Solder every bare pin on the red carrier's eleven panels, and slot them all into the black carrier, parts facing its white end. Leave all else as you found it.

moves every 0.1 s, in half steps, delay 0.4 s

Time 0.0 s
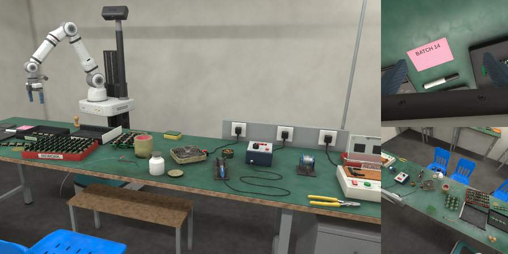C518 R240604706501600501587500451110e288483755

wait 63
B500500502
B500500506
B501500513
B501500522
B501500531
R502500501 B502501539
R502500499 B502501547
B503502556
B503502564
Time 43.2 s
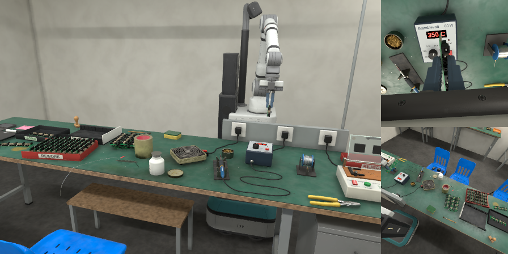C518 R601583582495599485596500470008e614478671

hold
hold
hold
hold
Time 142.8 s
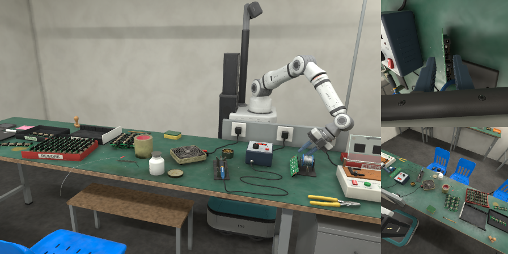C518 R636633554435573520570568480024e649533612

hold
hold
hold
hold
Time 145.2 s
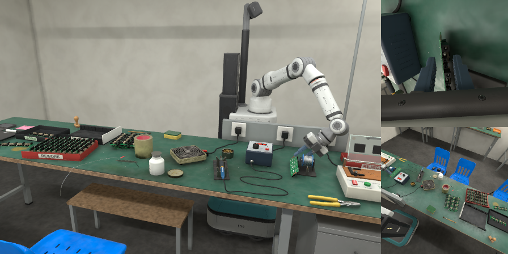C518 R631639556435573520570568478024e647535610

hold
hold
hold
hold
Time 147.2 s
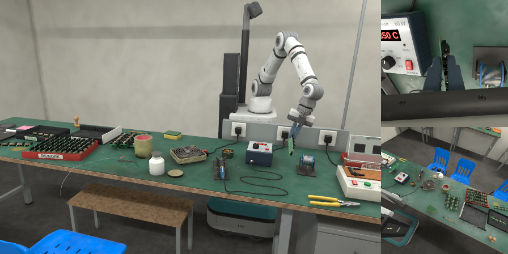C518 R623613560475597507592526471008e627501630

hold
R500500500500500500500
hold
hold
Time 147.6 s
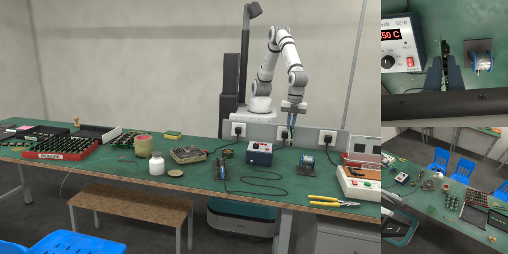C518 R621602561497600500595503470008e620493639

hold
hold
hold
hold
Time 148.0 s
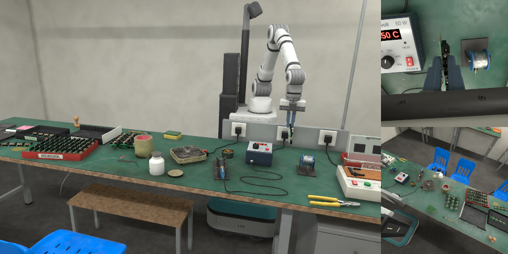C518 R621601561500600500595500470008e619493640

hold
hold
hold
hold
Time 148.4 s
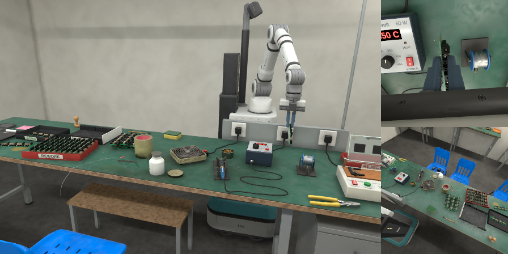C518 R621601561500600500595500470008e619493640

hold
B498500500
B495500500
R500500500 B492500500
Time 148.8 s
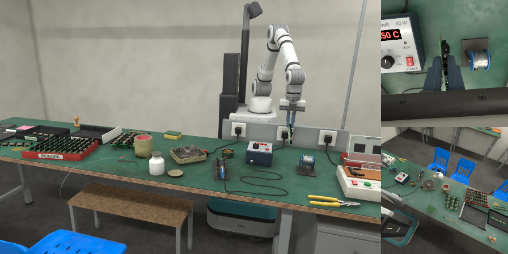C518 R621601561500600500595500470008e619493640

B490500500
B487500500
B485500499
B482500499
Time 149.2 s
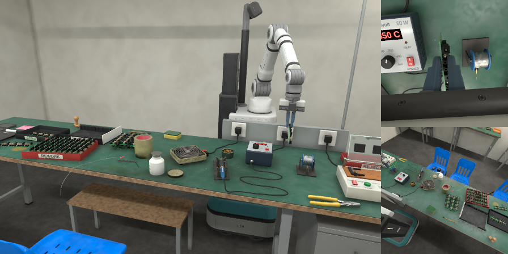C518 R620601561499600500595500470008e618493640

B480500499
B477500499
B475500498
B473500498
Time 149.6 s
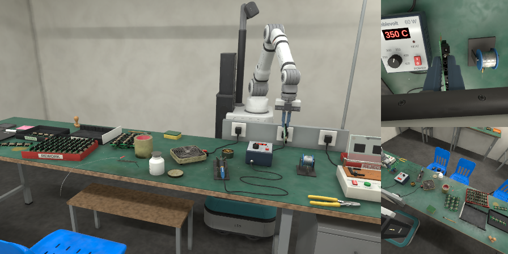C518 R615601563500600500595500470008e613493641

B470500498
B468500497
B466500497
B464500496
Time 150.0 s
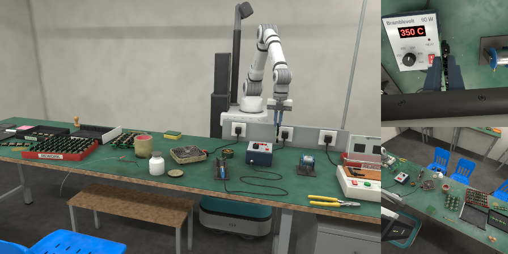C518 R605601565500600500595500470008e604493644

B461501496
B459501496
B458500497
B456500497
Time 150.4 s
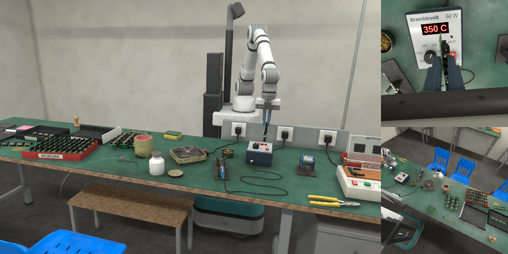C518 R592601569500600500595500470008e591493647

B454501496
B453501496
B451501497
B449501497
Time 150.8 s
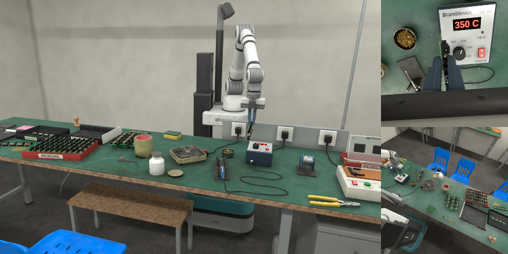C518 R575601573500600500595500470008e574493652

B448500498
B447500498
B445500498
B444500497
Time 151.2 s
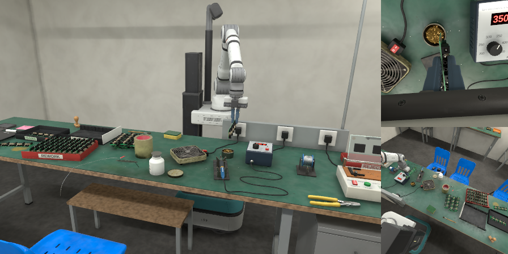C518 R555601578500600500595500469008e554493657

B443500497
B442501497
B441501496
B441501497
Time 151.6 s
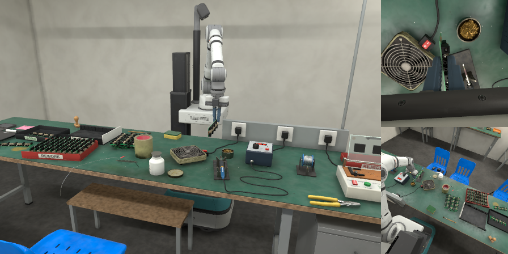C518 R533601585499600500595500469008e532493663

B441500498
B440500499
B439500498
B438501498
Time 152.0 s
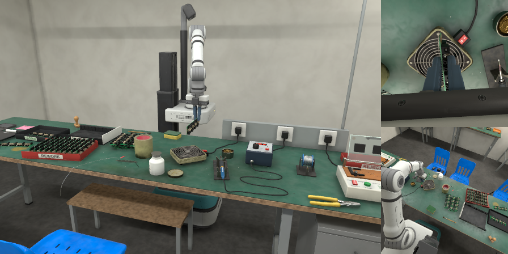C518 R508601591499600500595500468008e508493670

B438501497
B439500499
B439500499
B439500499
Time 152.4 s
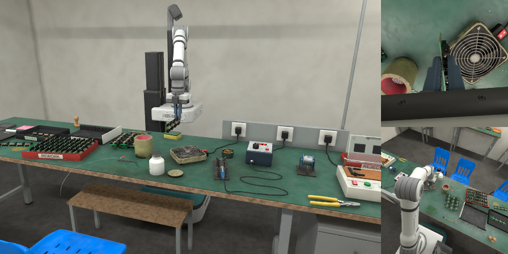C518 R482601598499600500595500468008e483493677

B439500498
B439500498
B440501497
B440501497
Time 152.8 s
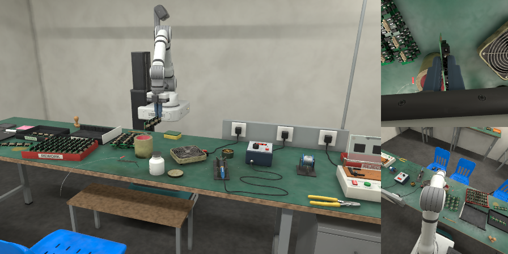C518 R456601606499600500595500467008e457493685

B441501499
B442500500
B443500500
B444500499
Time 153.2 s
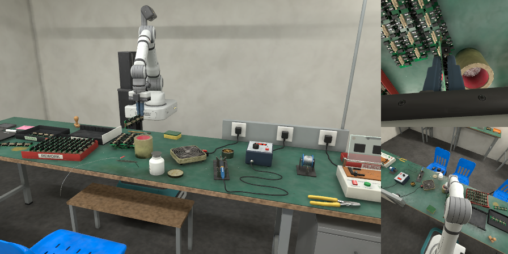C518 R430601613500600500594500467008e432493692

B444500499
B445500498
B447501498
B449501498
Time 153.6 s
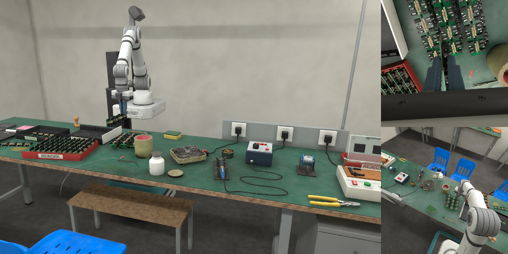C518 R406601621500600500594500466008e408493699

B451501500
B452501500
B453501500
B455500501
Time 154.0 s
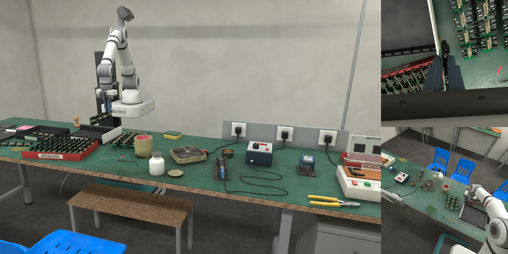C518 R383601627500600500594500466008e385493706

B457500501
B459500500
B460500500
B462500499
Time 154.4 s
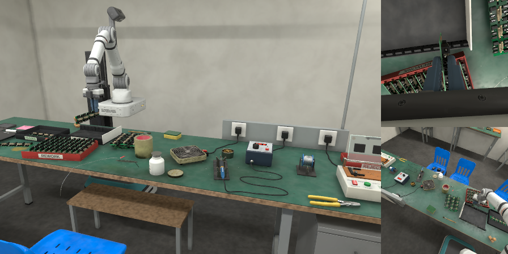C518 R362601634500600500594500465008e365493712

B465500499
B467500499
B469500499
B472500498
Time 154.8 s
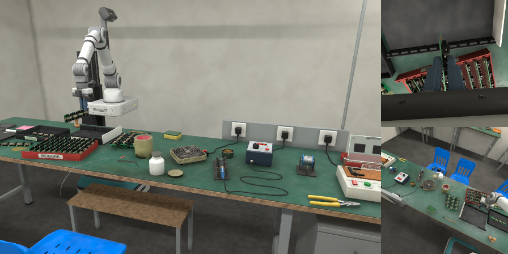C518 R345601639500600500594500465008e348493718

B474501498
B476501498
B478501500
B481501500
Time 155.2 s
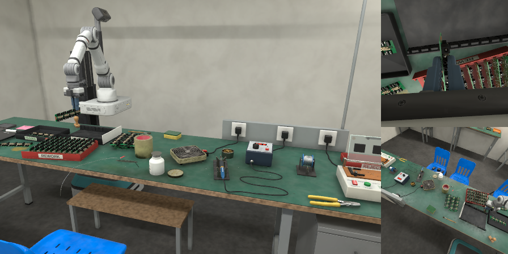C518 R331601644500600500594500465008e334493722

B484501500
B486501500
B488501500
B491501500
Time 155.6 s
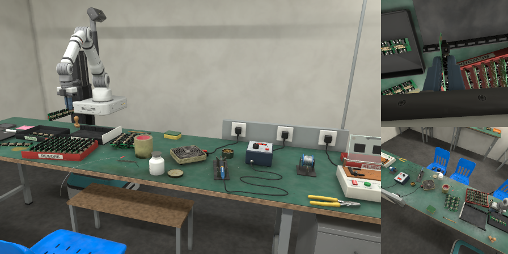C518 R321601647500600500594500465008e324493725

B494501500
B496501500
hold
hold
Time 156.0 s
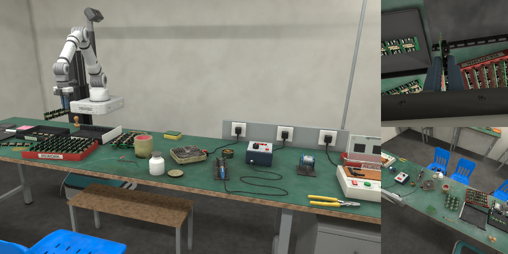C518 R315601649500600500594500465008e318493727

hold
B500500500
hold
hold
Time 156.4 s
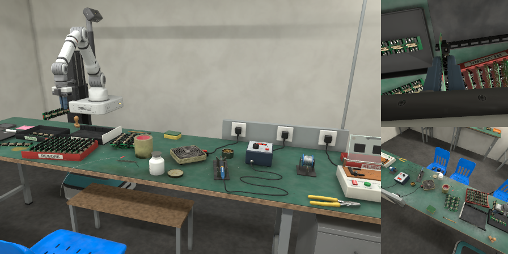C518 R313601649500600500594500465008e316493728

hold
R528502504
R560504506500498500500
R587504509
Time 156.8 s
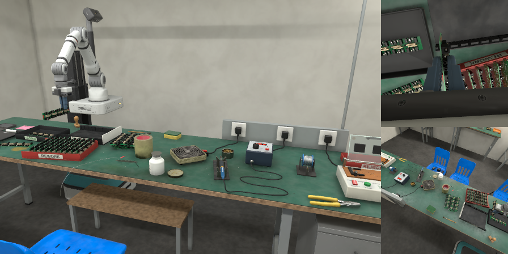C518 R313601649500600500594500465008e316493728

R599504511500498500500
R603506512501496498500
R605506512
R605506512
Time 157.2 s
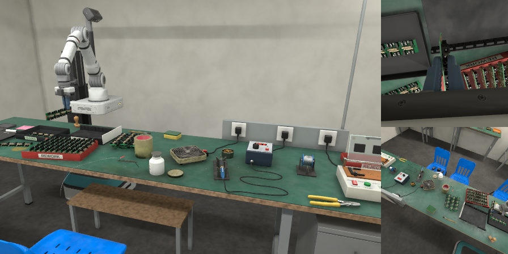C518 R319602650499600500594501465008e319493728

R605506512498498499500
R603508512500496500500
R603510512501496498500
R599524511
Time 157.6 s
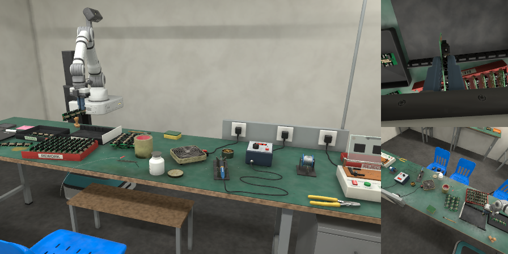C518 R341603653499600500595501467008e328493729

R592540511499498498500
R580560510500498500500
R567572506
R550568506
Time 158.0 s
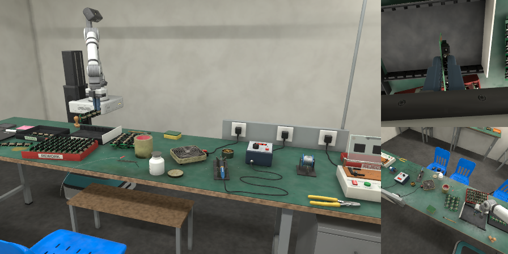C518 R363605655499600500595501469008e338495729

R536552504
R518526503
R506508502
hold
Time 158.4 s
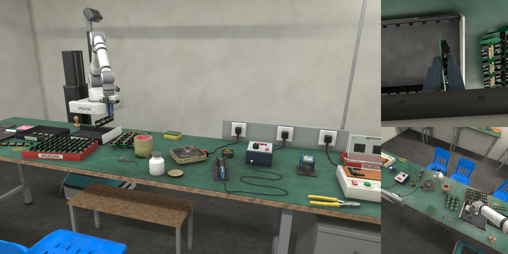C518 R380617658499600500595501470008e348502724

hold
hold
hold
hold
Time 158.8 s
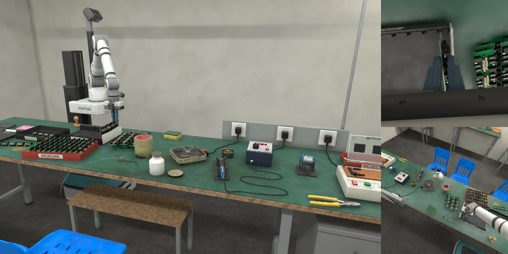C518 R385624658499600500595501470008e352505721

hold
hold
hold
hold
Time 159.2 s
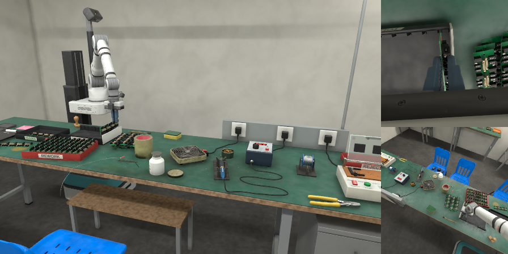C518 R385624658499600500596501470008e352505721

hold
hold
hold
hold
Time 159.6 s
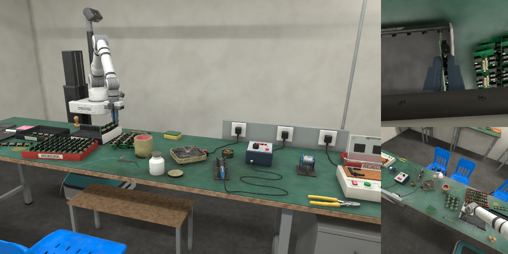C518 R385624658499600500596501470008e352505721

hold
hold
hold
hold
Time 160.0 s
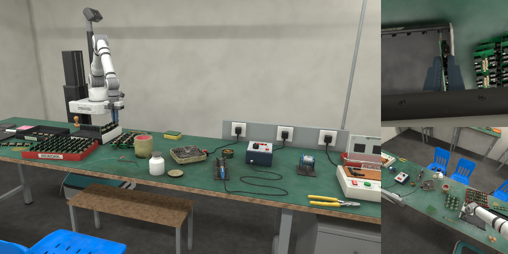C518 R385624658499600500596501470008e352505721

hold
hold
hold
hold
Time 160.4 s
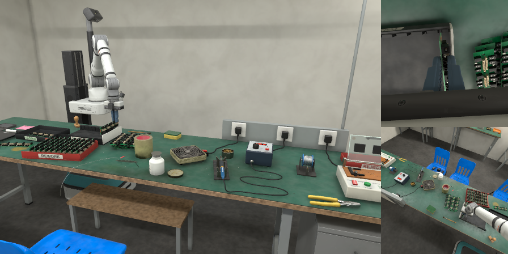C518 R385624658499600500596501470008e352505721

hold
hold
hold
hold
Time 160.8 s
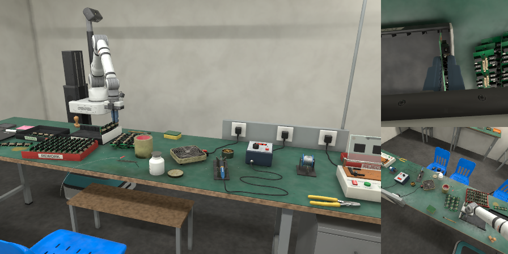C518 R385624658499600500596501470008e352505721

R497520497
R493538496501500498500
R495540496
R498530499
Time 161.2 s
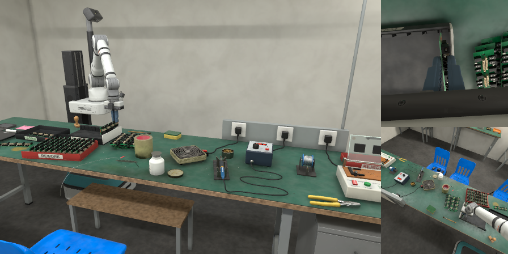C518 R385624658499600500596501470008e352505721

R499524502
R500522500
R500522500
R500522500
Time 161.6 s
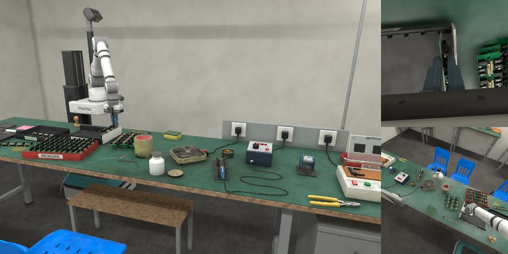C518 R384630658500600501596500470008e352508718

R500514500
hold
hold
hold
